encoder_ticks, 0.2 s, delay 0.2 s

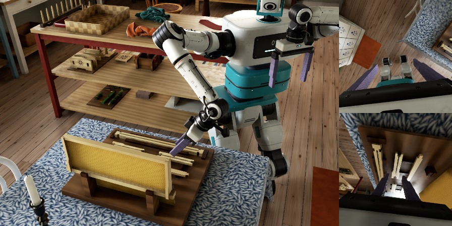R joints -44 129 14 107 99 -83 -16, 317 -496 92, -38 -44 -82, 76 -64 -1, 46. L joints 115 7 -80 102 -63 97 -82, 303 -36 284, 0 0 -100, 0 -100 0, 128. Torso joints 299. Base. Camera 1254 -806 909, -80 24 -55, 31 95 -3
1548,3512,2206,3266,3179,1099,1866,46,3361,2130,1136,3206,1336,3148,1120,128,299,0,0,2048

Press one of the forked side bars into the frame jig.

1513,3516,2209,3263,3160,1128,1876,46,3360,2130,1136,3206,1336,3148,1120,128,299,0,0,2048
